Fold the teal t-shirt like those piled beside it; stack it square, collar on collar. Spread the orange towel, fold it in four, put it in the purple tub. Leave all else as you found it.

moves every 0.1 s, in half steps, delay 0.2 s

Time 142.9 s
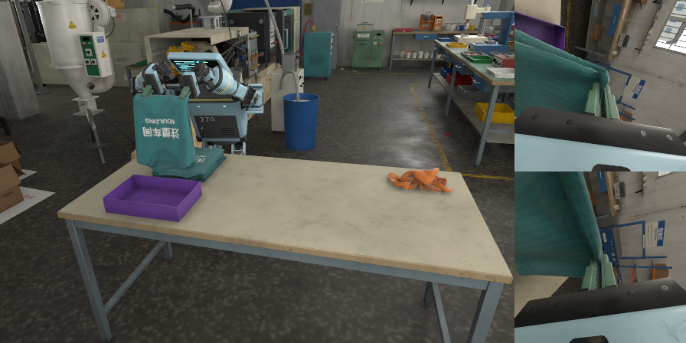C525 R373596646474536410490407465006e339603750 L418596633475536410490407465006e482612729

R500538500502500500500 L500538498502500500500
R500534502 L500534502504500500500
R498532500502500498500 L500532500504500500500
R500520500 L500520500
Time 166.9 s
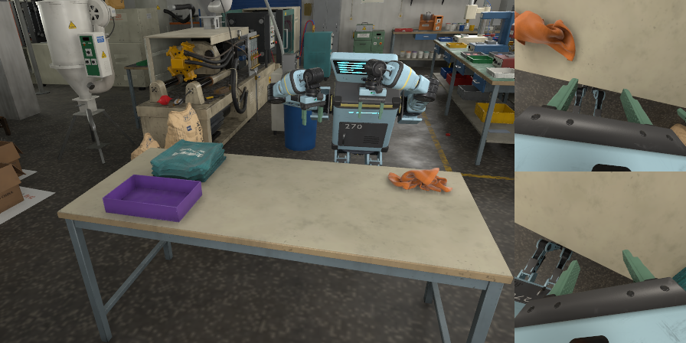C525 R565634663500600500410500455077e526610722 L627624644498600497403499524077e695599667

B504532497
B503531497
B503530497
B503530497
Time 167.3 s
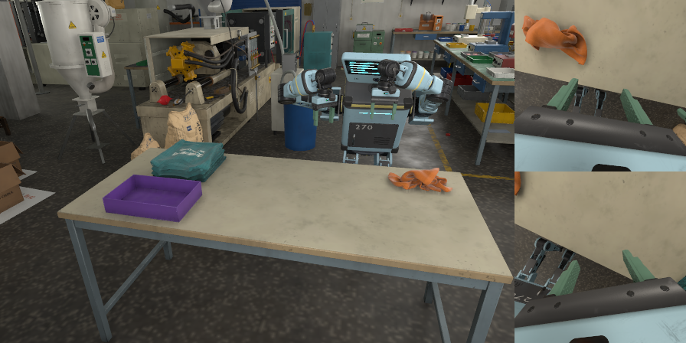C525 R577634659500600500410500456077e539610719 L639624639498600497403499525077e707599662

B503528498
B503527498
B503526498
B502526498
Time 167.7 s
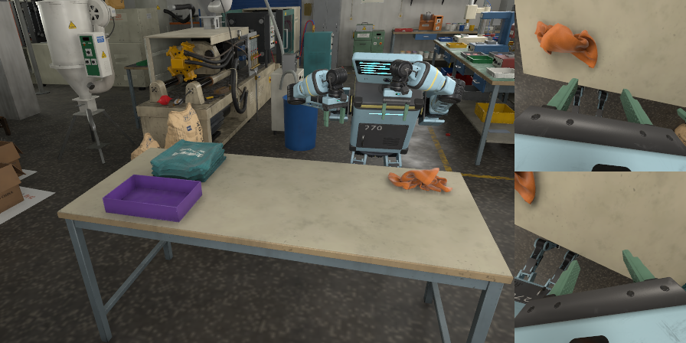C525 R588634655500600500410500457077e551610716 L650624635498600497403499526077e718599658

B502525498
B503524498
B503522498
B502521498
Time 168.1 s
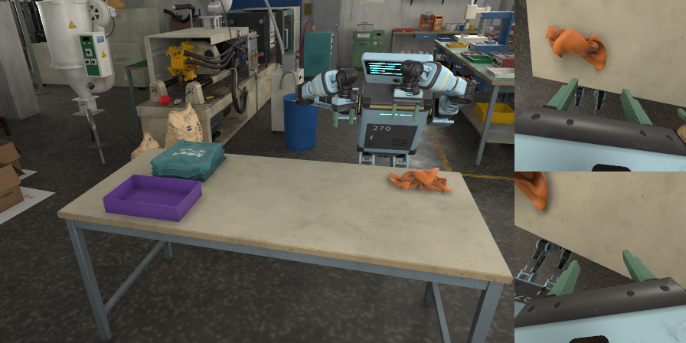C525 R598634652500600500409500457077e561610713 L660624632498600497404499526077e728599654

B502520498
B502519498
B502518498
B502517499
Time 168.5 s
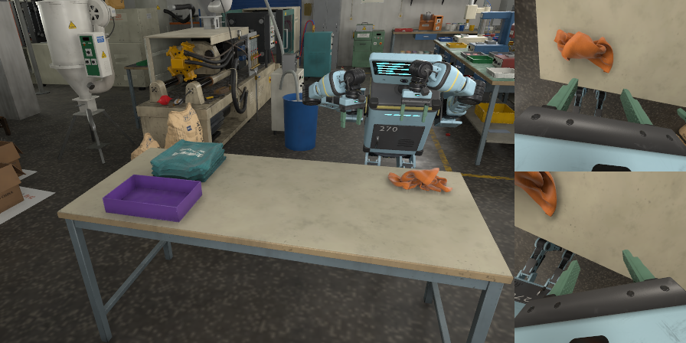C525 R607634649500600500409500458077e569610710 L668624628498600497404499527077e736599650

B501516499
B501514499
B501513499
B501512499
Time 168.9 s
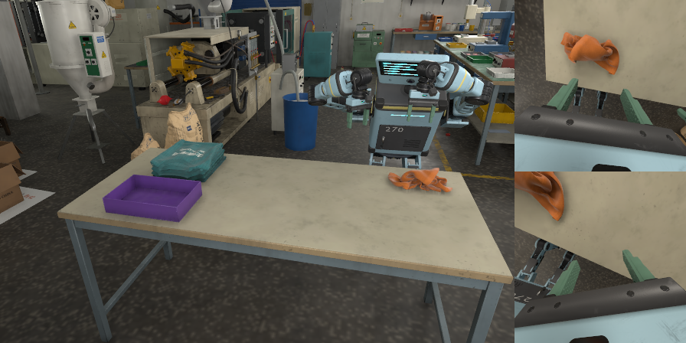C525 R612634648500600500409500458077e575610708 L674624626498600497404499527077e742599648

B501511499
B501509499
B501508499
B501507499
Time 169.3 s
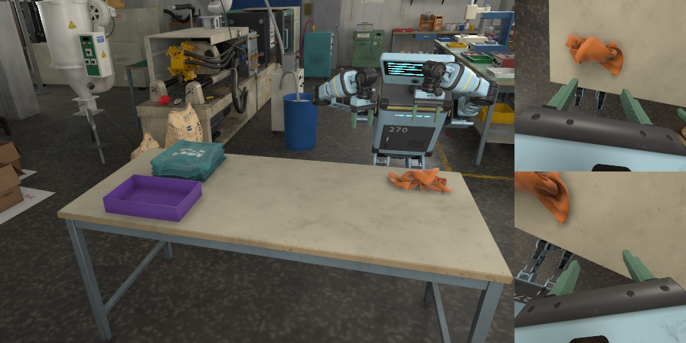C525 R616634646500600500409500459077e580610707 L678624625498600497404499528077e746599646

B501506499
B501505500
hold
B500502500
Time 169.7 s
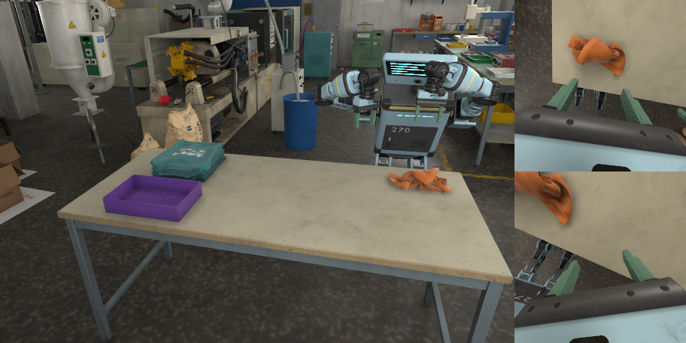C525 R618634645500600500409500459077e582610706 L680624624498600497404499528077e749599645

hold
hold
hold
hold
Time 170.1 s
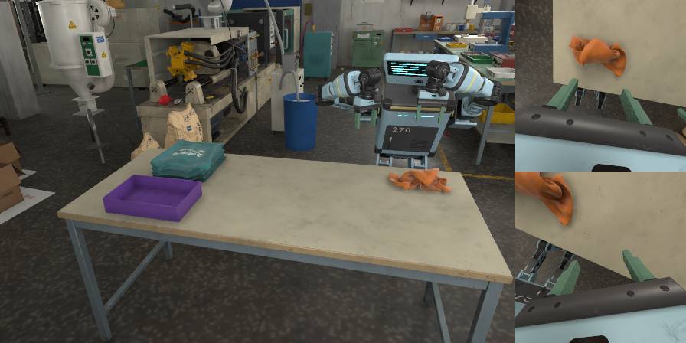C525 R619634645500600500409500459077e583610706 L680624623498600497404499528077e749599645

R504500500500504500497 L534504506500494508497
R510502501500508498496e502492502 L569510512501490514495
R516504499500510498500e502492502 L588514511501486518500
R516506499500512500497e502496500 L584516510501486520497
R514510499500512498500 L578518510501484522500
